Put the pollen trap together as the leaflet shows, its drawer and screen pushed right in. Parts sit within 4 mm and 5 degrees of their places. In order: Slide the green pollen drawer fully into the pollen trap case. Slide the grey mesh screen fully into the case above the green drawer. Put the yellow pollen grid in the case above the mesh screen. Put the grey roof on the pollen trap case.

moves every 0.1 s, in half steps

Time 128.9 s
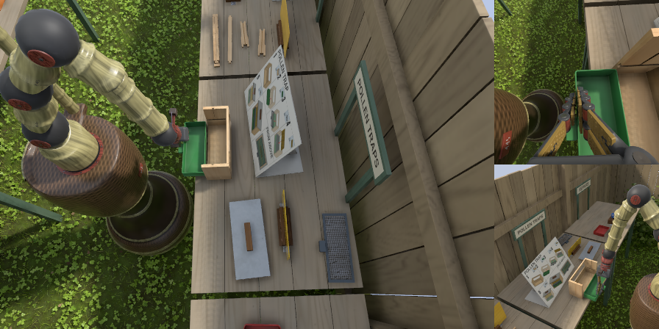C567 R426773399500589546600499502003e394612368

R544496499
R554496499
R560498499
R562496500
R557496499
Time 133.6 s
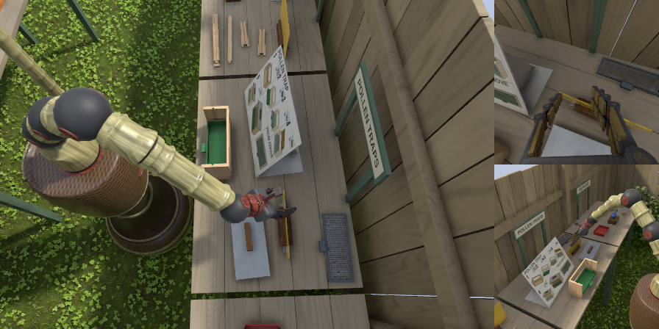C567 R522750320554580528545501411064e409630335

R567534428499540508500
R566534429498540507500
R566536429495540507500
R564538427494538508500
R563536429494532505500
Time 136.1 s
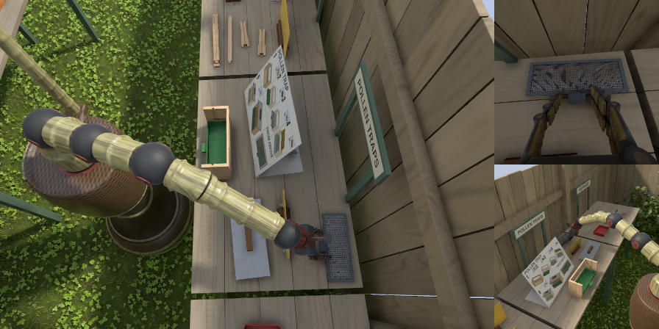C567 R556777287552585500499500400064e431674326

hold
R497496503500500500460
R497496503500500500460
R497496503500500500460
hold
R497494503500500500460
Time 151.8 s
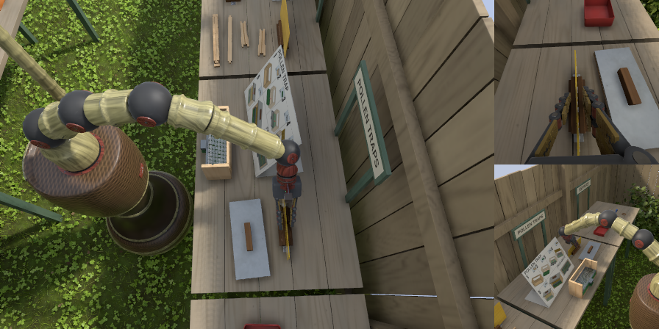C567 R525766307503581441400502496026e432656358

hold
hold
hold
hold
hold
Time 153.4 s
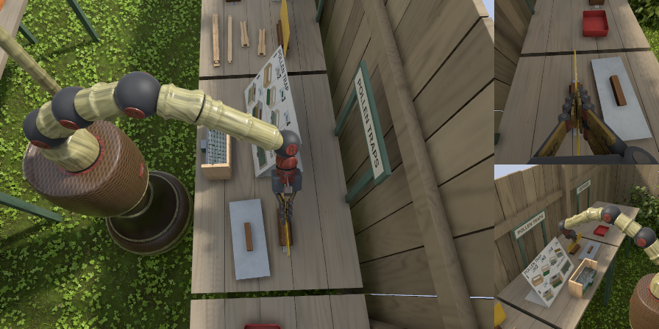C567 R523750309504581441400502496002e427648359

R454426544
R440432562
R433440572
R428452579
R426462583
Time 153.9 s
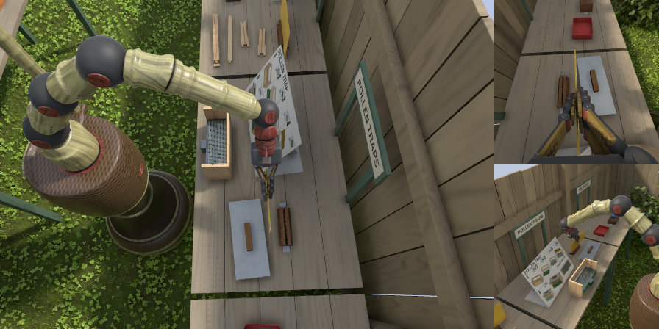C567 R508736324504581441400502496002e413629367

R426470586
R426474586
R426478586
R427480588
R426484589
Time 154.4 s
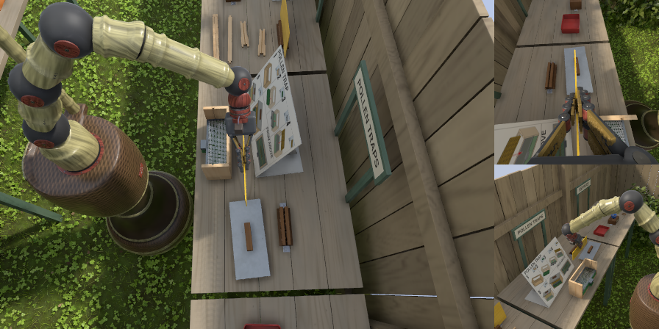C567 R487730350504581441400502496002e399616378

R426488589501502504500
R426490589
R427492588
R429496586
R430498585
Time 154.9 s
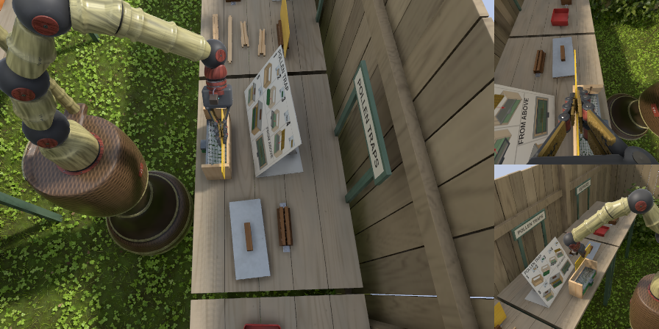C567 R469728373503581441400501497002e387610387

R440502577
R451506565
R463508547
R475508529
R486504514
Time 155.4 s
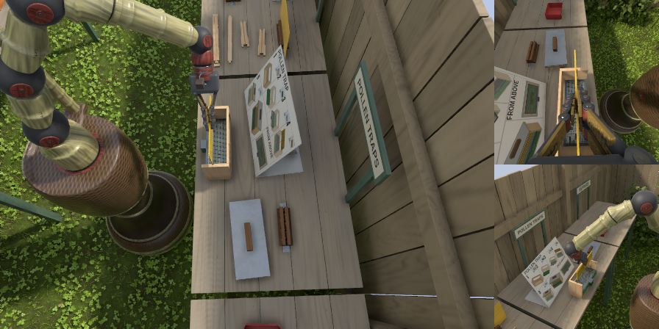C567 R459730387502581441400500497002e382609393

R492500506
hold
R497498500
hold
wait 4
R499496496
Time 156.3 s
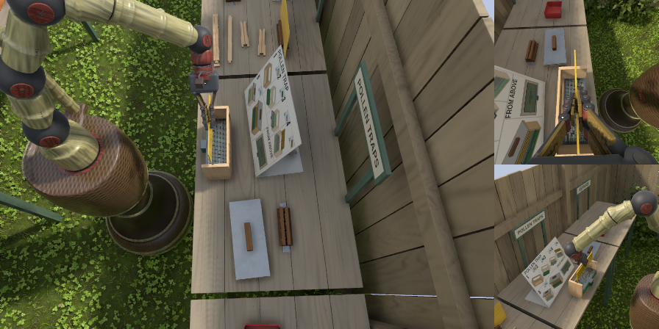C567 R458731388502581441400500497002e382609393

hold
hold
hold
R497502497
R499508498
R499516498499500498500
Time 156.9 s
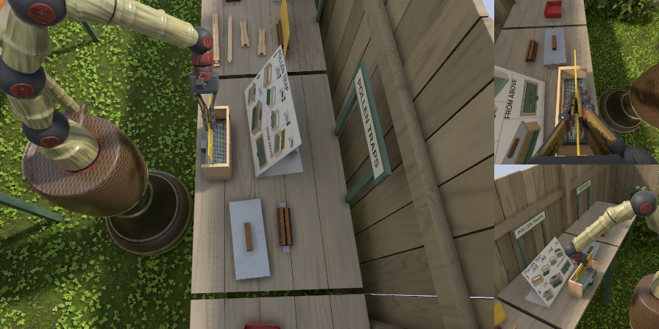C567 R458731387502581441400500497002e383609393

R499520498
R496530498
R497538497
R497550497e536524514
R499556498e540528516
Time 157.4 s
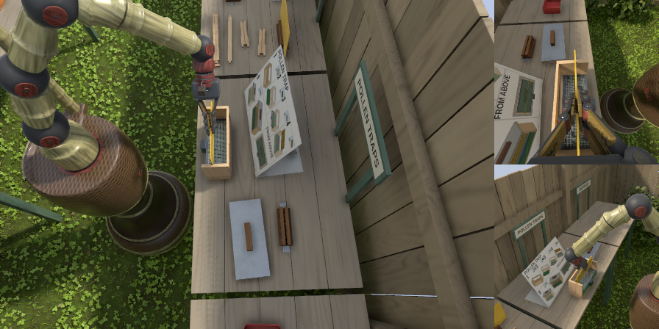C567 R458741387502581441400500497002e388613396

R499556498e537530516
R497550497e533528514
R497534497e525522511
R497520497e518516506
R497508497e511512504
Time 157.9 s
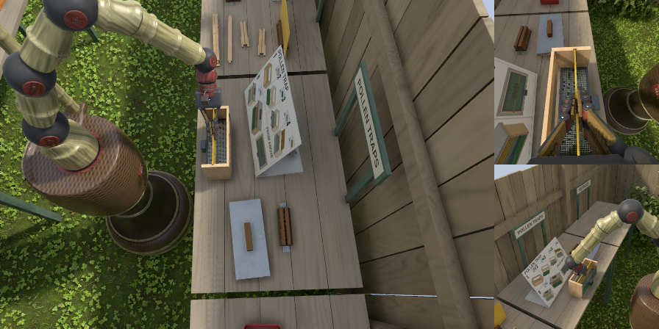C567 R459753387502581441400501497002e394619399

Re510508502
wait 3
R497498500500500500510
hold
hold
R497498497
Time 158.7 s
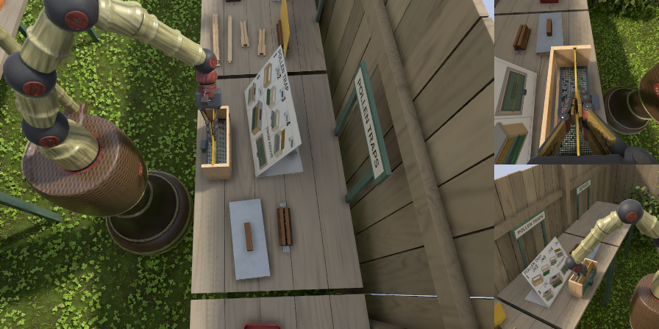C567 R459754388502581441400500497003e394619399

hold
hold
hold
hold
R499496498
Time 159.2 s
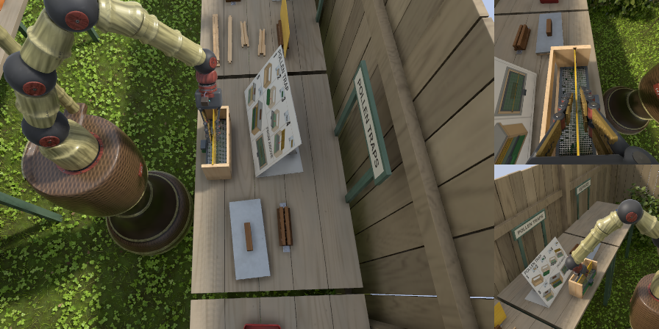C567 R459754387502581441400500497016e394619399

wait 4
R497494500
R498486501
R497478503
R497468505
R497460505
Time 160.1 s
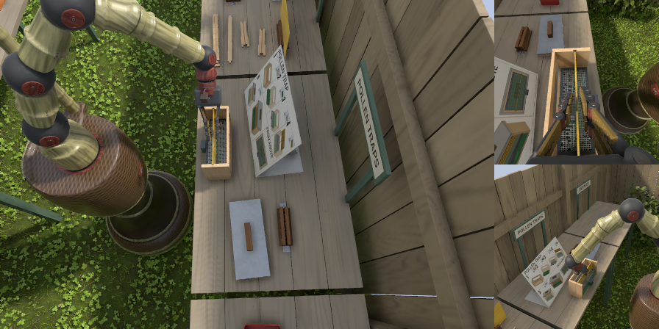C567 R458751388502581441400500497016e392617398

R501452502
R503448495500498500540
R509450477500494500540
R515454459500488500540
R518462438498478501540
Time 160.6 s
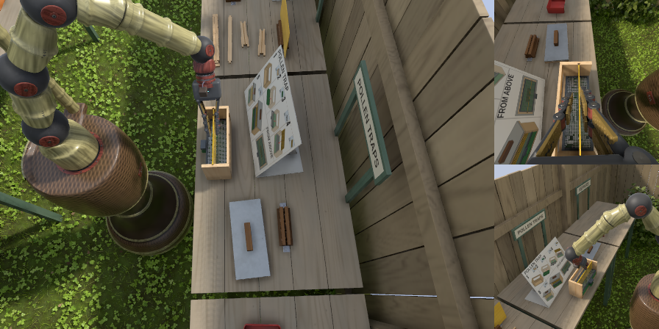C567 R460739386504581441400501494016e386611394

R524470422498466501540
R525484408497456503540
R527494399497448503540
R529508392497444505540
R529516392497442505540
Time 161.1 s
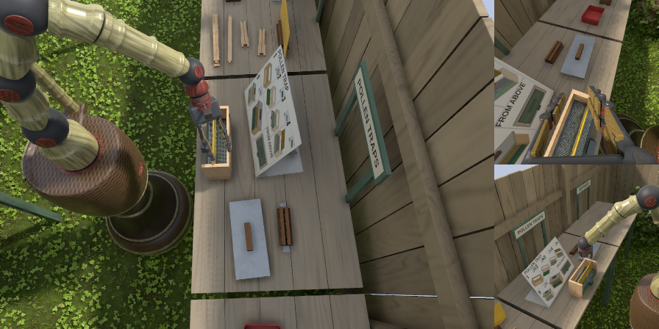C567 R468735364523580445409498458051e379605381

R529524392497440505540
R529528395500440506540
R527534396500440506540
R528534397501440504540
R527538399503440503533
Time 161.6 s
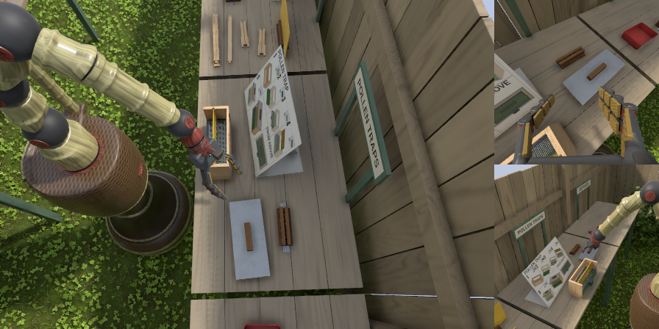C567 R477744333546582465449493414099e379606364

R527540399504442502500
R525544400506442500500
R524542401507444499500
R521544407507450496500
R521546414508460494500
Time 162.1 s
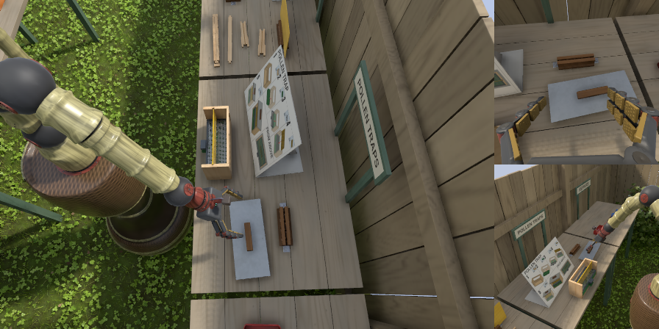C567 R484754309555583494494497400124e384620342

R522546429506476495500
R520544449503488497500
R516542476
R509538495
R503526503
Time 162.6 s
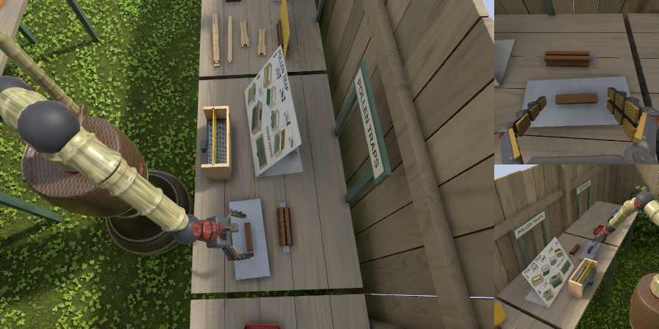C567 R489767295557582507511501401124e391633329

R503514503
R500506503
R498502501
hold
R498496501
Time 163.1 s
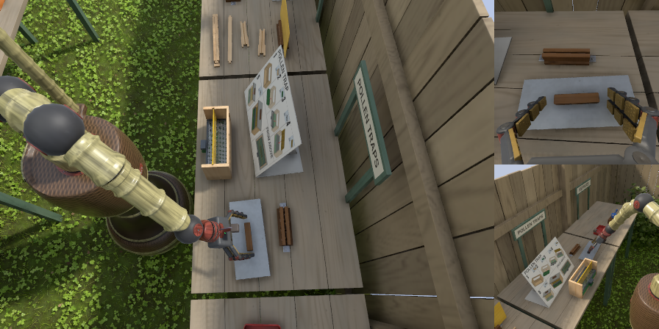C567 R490770295557582506511500401124e392635329

R498496501
R498500501
R500504500
R501506502
R503508503499500498460
R501506504499500498460
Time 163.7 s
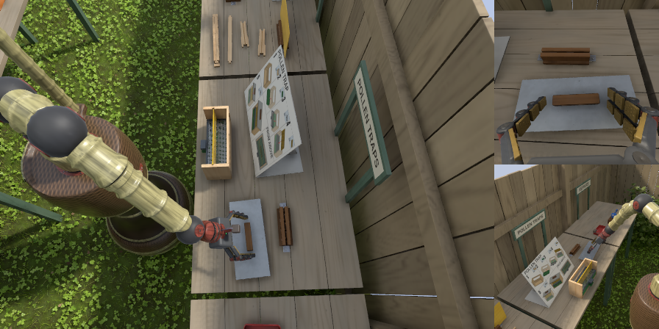C567 R491772295557582506511500401124e393637329

R500502503500500500460
hold
R498498501
R497498503
R497496503500500500460
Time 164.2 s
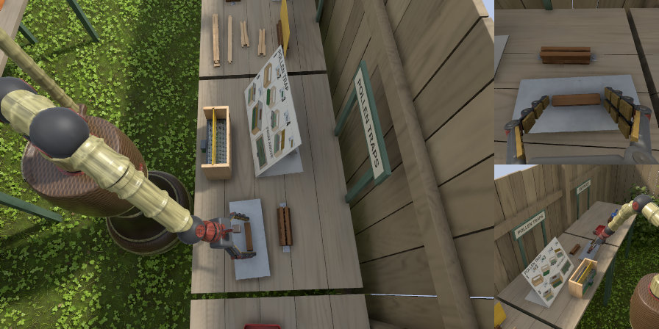C567 R491773295557582506511500401110e393637328

R497496503499500498460
R498496501499500498460
R498496501500500500490
R498496501500500500490
R498496501500500500490
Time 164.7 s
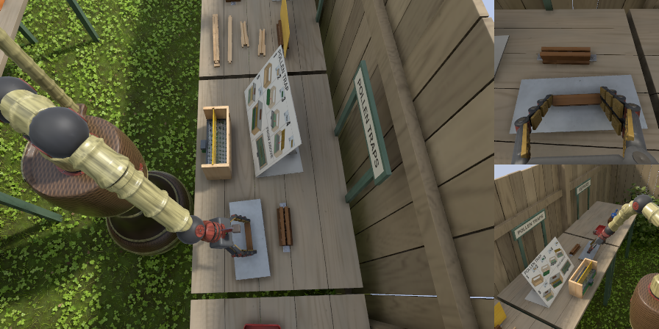C567 R491773295557582506511500401100e393637329

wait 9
R497496503
R497496505
R498496507
hold
hold
hold
R497494503
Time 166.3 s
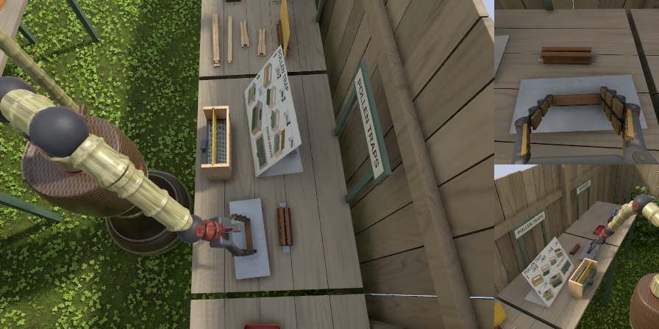C567 R491773296557582506511500401100e393637329

R497490503
R497480503e497500505
R497466503
R493446511
R491422518
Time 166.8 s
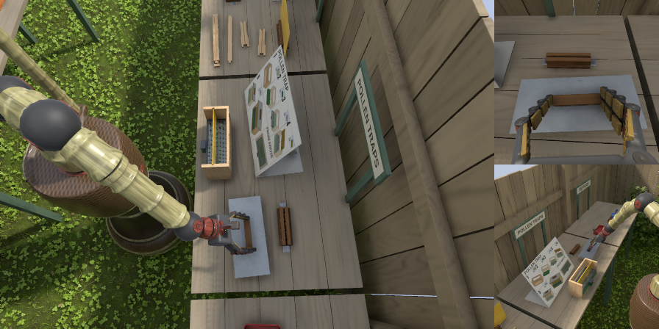C567 R491765297558582506510500401100e390634331

R485408529
R480402541500502500500
R476402555
R473406567500502500500
R471414577
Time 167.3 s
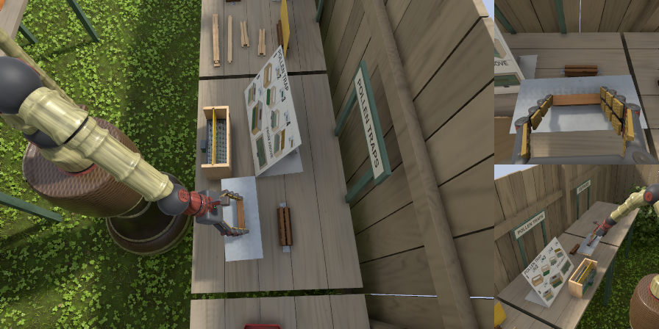C567 R485741310558581504508499400100e378616343

R467424585501502502500
R465440595
R466454602
R465472611500500500500
R465484613500502500500
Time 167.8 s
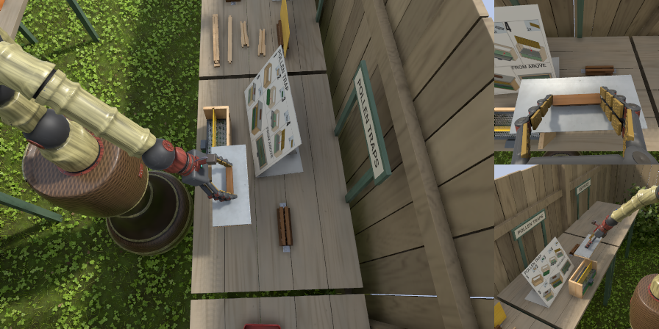C567 R476729336558582502506499400100e363604358

R465494613503502500500
R465500611503502500500
R465506611
R465510611501500502500
R467512607501500502500
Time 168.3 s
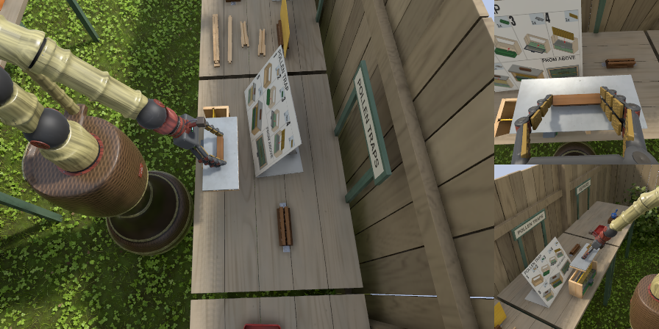C567 R467731365558582501503499400100e355598368

R467514601
R471514590503500500500
R475512576
R480508554
R486504533
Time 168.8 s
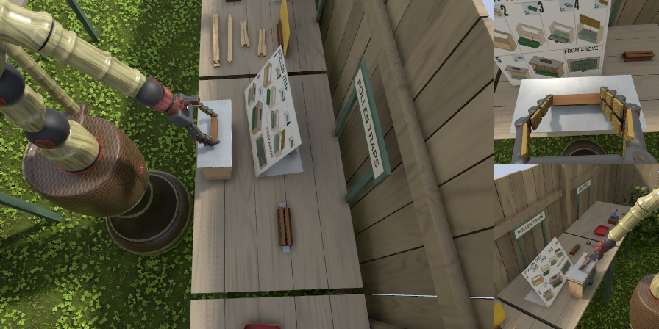C567 R461735385558582501503500400100e357596374

R493500514
R498498504500500500500
hold
R497498500
hold
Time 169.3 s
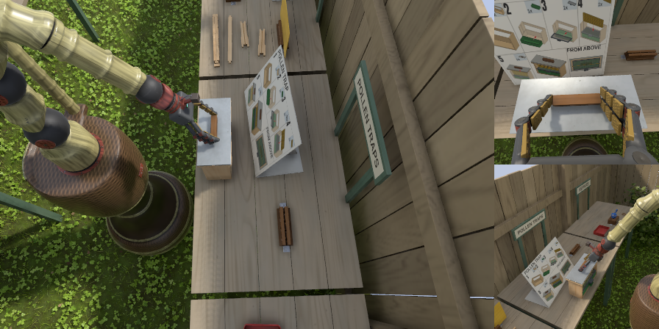C567 R461736387557582501503500400100e358596375

hold
R497496497
hold
R497498497
R497504497
R498508494
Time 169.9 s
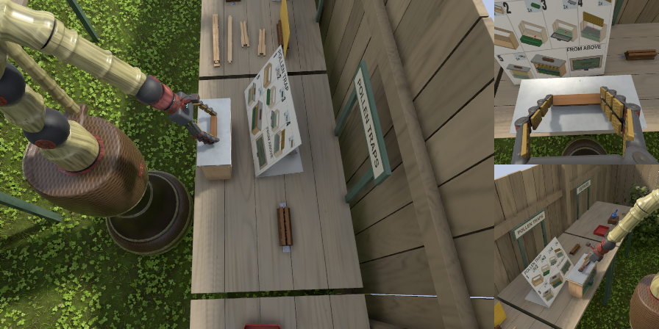C567 R461736387557582501503500400100e358596375

R498512494
R498514494502500499500
R496518495
R496514495
R497512497
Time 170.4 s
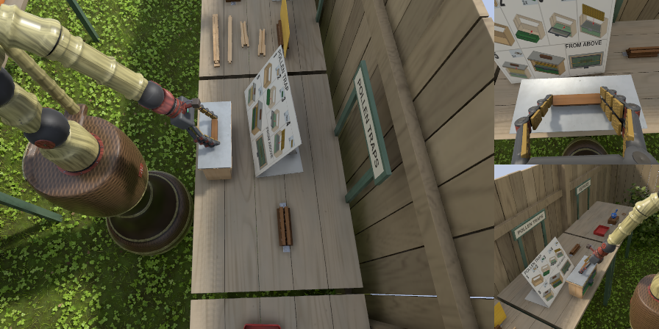C567 R461741386558582502503500400100e359600374

R499508498
hold
hold
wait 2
R496498495
R496498493
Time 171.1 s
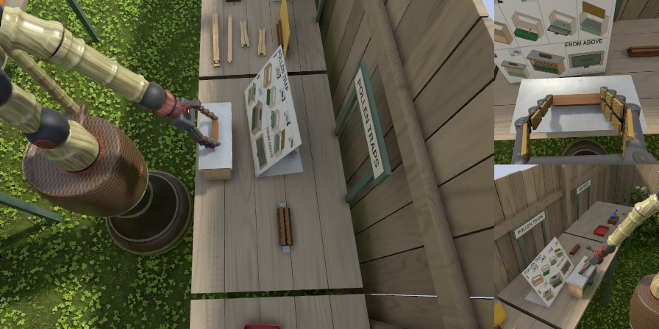C567 R461743386558582502503500400100e360602375

hold
hold
hold
R497500497500500500511
hold
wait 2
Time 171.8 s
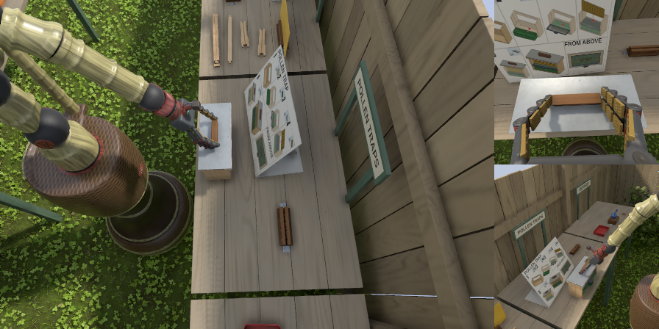C567 R460743386558582502503500400105e359602374

R500496497
R499496498
hold
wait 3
R497496497500500500521
R496492495
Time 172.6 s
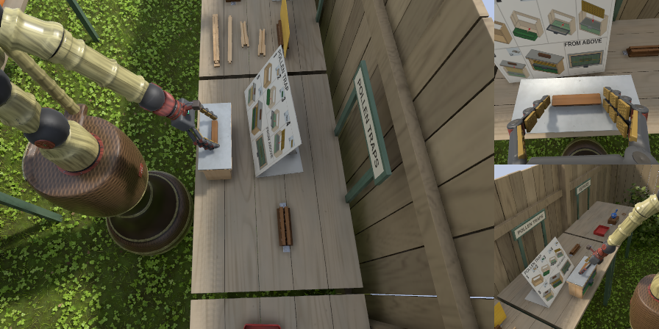C567 R461743386558582502503500400111e360602374

R492482494
R486468496
R479454497
R471446496
R471452496
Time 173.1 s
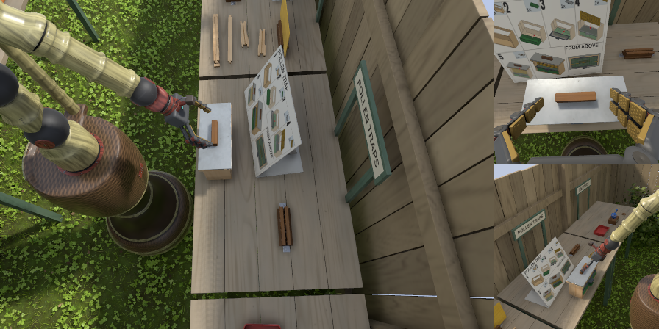C567 R457734385558582501503500400132e353595373

R473464496
R475472495e473484496
R476472494e471488496
R476472494
R472474495
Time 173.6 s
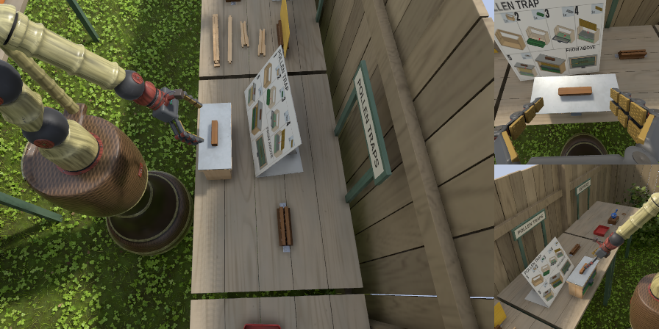C567 R450726384558581502503500400132e342591372

R464472494
R455468493
R451470494
R456478495
R468486496
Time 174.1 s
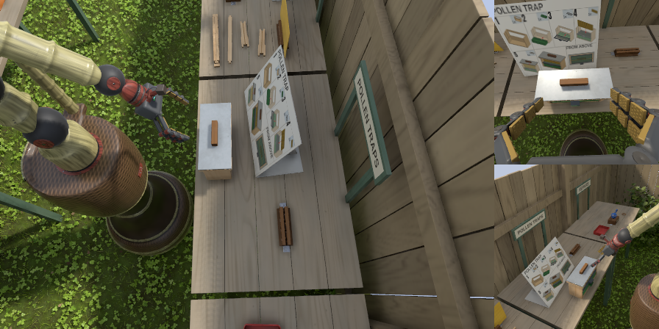C567 R440718383558581502503500400132e324591369

R483494499
R493498498
hold
hold
R496496498
